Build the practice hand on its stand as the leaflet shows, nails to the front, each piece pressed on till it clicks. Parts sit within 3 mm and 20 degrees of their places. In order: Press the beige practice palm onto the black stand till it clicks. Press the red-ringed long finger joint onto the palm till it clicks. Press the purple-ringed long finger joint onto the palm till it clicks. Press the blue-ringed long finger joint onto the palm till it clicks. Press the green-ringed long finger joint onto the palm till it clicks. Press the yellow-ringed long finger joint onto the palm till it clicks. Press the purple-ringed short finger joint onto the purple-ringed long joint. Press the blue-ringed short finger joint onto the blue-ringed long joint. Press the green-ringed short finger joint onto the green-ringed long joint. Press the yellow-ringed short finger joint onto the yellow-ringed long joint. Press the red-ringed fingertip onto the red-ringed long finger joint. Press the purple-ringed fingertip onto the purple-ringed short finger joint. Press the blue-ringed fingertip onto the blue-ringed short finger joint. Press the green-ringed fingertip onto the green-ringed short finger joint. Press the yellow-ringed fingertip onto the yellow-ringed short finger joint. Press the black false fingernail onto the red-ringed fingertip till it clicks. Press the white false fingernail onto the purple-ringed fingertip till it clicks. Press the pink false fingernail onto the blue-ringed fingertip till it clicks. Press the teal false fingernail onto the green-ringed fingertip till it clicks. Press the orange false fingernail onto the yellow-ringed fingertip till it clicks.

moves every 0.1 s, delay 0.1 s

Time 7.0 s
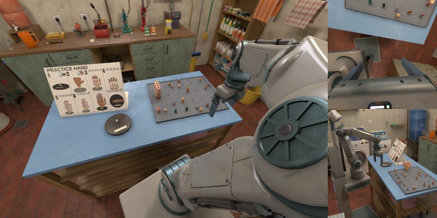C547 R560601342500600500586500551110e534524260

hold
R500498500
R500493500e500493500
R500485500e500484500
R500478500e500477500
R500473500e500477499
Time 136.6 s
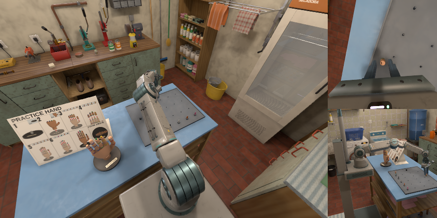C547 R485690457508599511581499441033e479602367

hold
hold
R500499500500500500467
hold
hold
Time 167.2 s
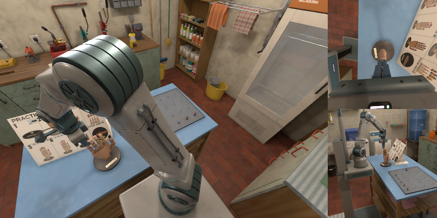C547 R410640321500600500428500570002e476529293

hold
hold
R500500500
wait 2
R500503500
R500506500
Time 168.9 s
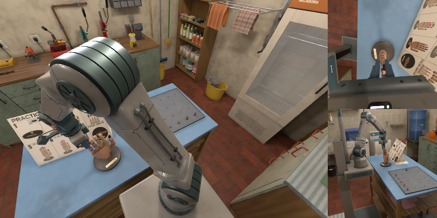C547 R410642321500600500428500569014e475529294

R500498500
R500487500
R502474501
R512460506500501500500
R525456514500502500500
R541470524500504500500
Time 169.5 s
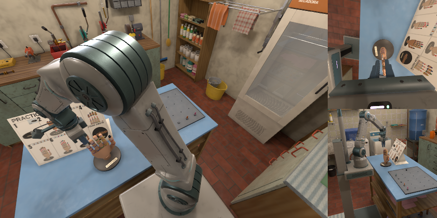C547 R413631323500600500428500570014e481527292

R553492531500504500508
R558512535500504499500
R557520535500504499500
R557524534500504499500
R557524534500503500500
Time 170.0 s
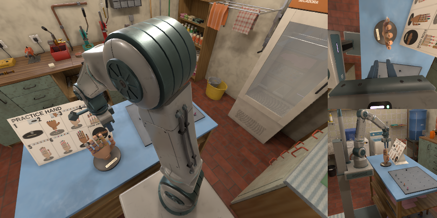C547 R442632340500600500434500575022e497522292

R558524534500503500500
R557524534500503500500
R557525534500503500500
R557525535500503499500
R557524535500503499500
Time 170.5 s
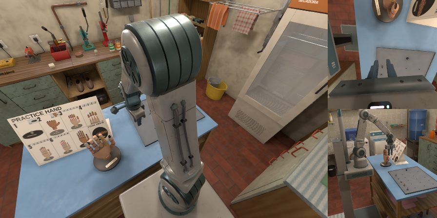C547 R471644358500600500438500578022e499523300

R557524534501503500500
R556524534501503500500e499511533
R557524534e500513537
R556524535500503499500
R557524535
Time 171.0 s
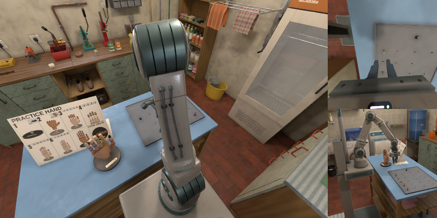C547 R500657375500600500442500581022e499529318

R558524535501503500500
R558524534501503500500
R557524534501503500500
R557523534500503499500
R556523535500503499500e526529537
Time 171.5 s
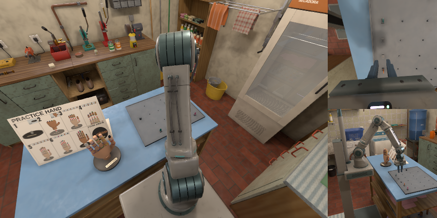C547 R526668390500600500445500584022e508538335

R557523535501503499500e527532535
R556524534501503500500e530533532
R554522532501503500500e530534528
R543518526
R531512518500502499500
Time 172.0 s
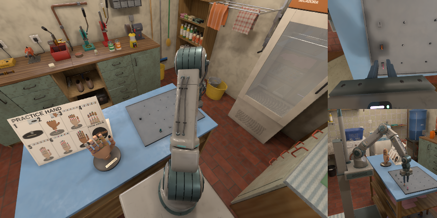C547 R553680407500600500450500587022e522554352

R515506509
R505502503
R500500501
hold
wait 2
R500510499
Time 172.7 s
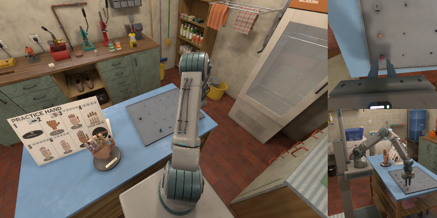C547 R559682410501600500451500587022e527560356

R500520499500500501500
R500524499
R500518501
R500510500
R500504500
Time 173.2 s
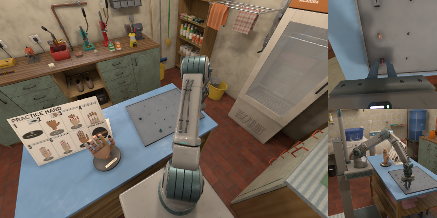C547 R559690410500600500451500587022e529565359

hold
R500500500501500500484
hold
hold
hold
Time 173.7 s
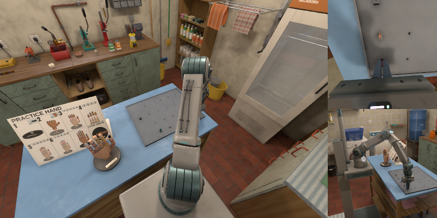C547 R560691410500600501451499587003e530565359

hold
hold
R499495500
R500490500
R500482500
R497476498
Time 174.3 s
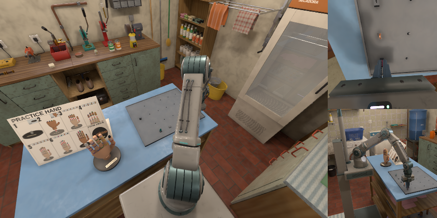C547 R560689410500600501451499587003e530564359

R481471488500498500500
R463469478500497500500e474466477
R448471470500497500500e466463472
R442475466500497500500e465465469
R441478465499496500500e467467467
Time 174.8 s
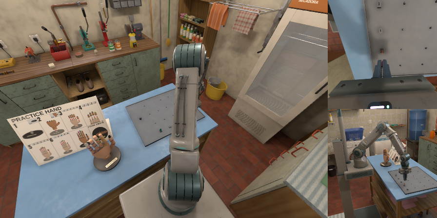C547 R541673399500600501447499585003e517547346

R441478464499496500500e469470465
R440478464499497500500e471473462
R439478464500497500500e473475460
R439477465500497501500e475477459
R440477465499497501497
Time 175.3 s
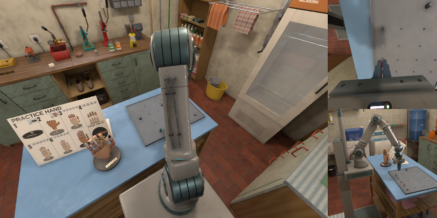C547 R514663383500600501443499582003e505535331

R441478465499497500500
R440478465499496500500
R440477465499496500500
R440477465499497500500
R440477465500497500500
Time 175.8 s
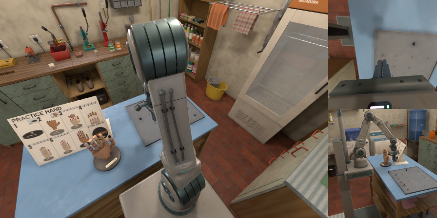C547 R484651366500600501438500578002e497526310

R440478464500497501500
R441477464499497501500
R441477465499496500500
R440477466499496500500
R440477465500497500500
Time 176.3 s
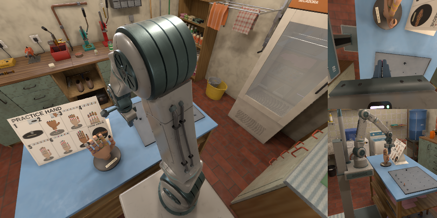C547 R453640348500600501433500574002e497523297

R440477465500497501500
R441477465500497501500
R442478466499496500500e480504493
R445481468499496500500
R458494476500497500500
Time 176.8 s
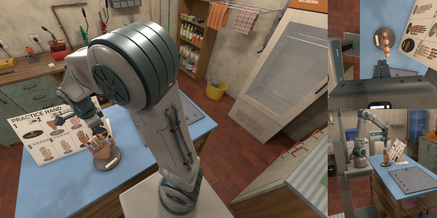C547 R424628330500600500429500570002e490524292

R475508486
R490511494
hold
R500501500
hold
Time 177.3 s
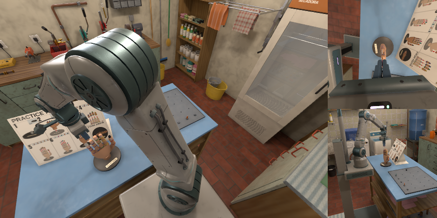C547 R414630325500600500428500569002e483526292

hold
hold
hold
R500508501
R500515501
R500516501
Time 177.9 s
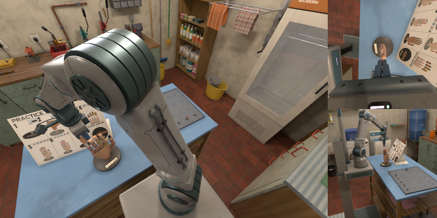C547 R414632325500600500428500569002e482526292

R500510501
R501507500
R500506500
hold
R500501500
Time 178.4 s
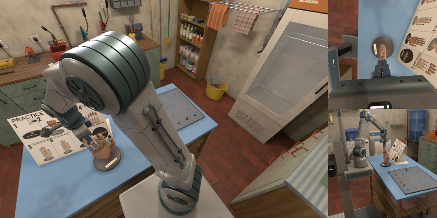C547 R414637325500600500428500569002e480527293

hold
hold
R500503500
R500506500500499500500
R500507500
R500508500
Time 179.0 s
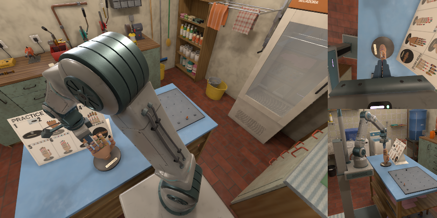C547 R414638325500600500427500569002e479528294

R500509500
hold
hold
R500504500
R500500500499500500512
hold
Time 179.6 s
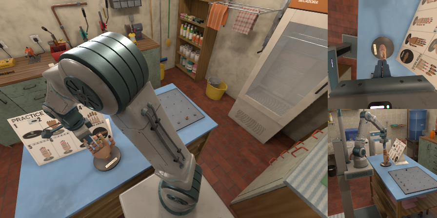C547 R414638325500600500427500569003e479528294

R501499500500500500500
R501499500
R500497500
R500487500
R502475501
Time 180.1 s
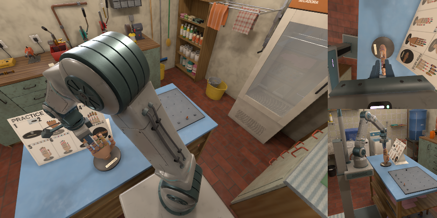C547 R414637325500600500427500569014e480528293

R513463507501502500500
R526463516500504500500
R541484525500506500500
R550512530499507500508
R552532532500507500500
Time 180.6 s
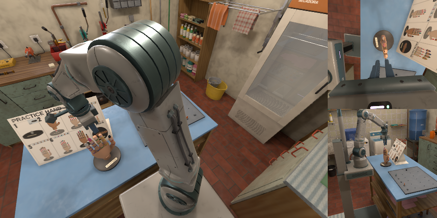C547 R426625332500600501431499573016e491523291

R551539531500506500500
R550541530500505499500
R550541531500505499500
R549541531500504500500
R550540531500504500500
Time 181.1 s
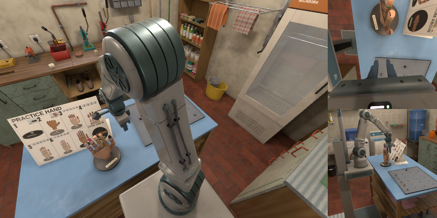C547 R454647350500600500440500580022e492525300

R550540530500504500500e490511531
R549540531500505500500
R549540530501505500500
R550540531501505500500
R550539530500505500500
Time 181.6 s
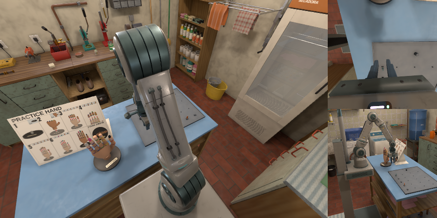C547 R477665363500600500446500584022e490530315

R546538529500505500500
R533534521
R520528512501502499500
R507516505
R502506501
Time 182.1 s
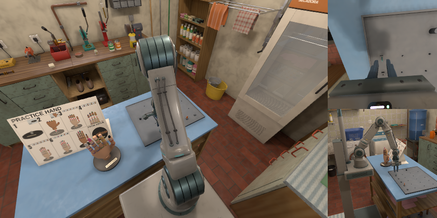C547 R494682373500600500451500587022e495541336

hold
hold
R500500500
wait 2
R501509499
R501518499499500501500
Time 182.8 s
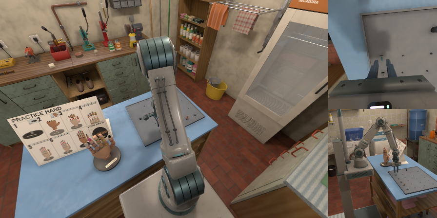C547 R494683374500600500451500587022e495542338

R501522499
R500518501
R499510500
hold
R501500500
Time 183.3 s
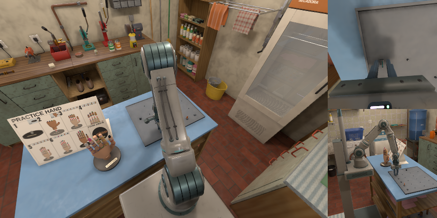C547 R494691373500600499451500587022e496548344

R501500500501500500484
hold
hold
hold
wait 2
R500495500
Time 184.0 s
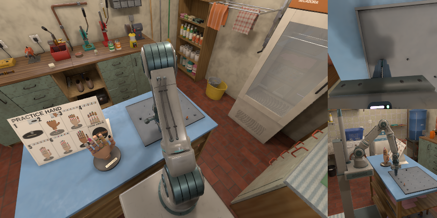C547 R494691373500600500451500587003e496548345

R500489500
R500482500
R497477498
R484468491500498500500e489478469
R469461481500495500500e482474457
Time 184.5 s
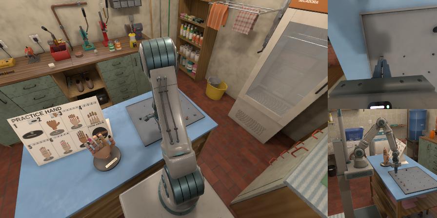C547 R494683373499600500451500587003e496543339

R455459474500494500500
R450461470499494500500
R448463470499494500500
R447463469500494500497
R446463468500495500500
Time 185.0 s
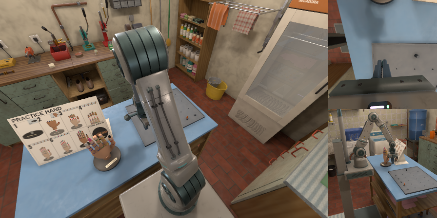C547 R468661358500600500441499581003e488529312

R447462468499495500500
R447462470499494500500
R447463470500494500500
R447463469500494500500
R447463469500494500500
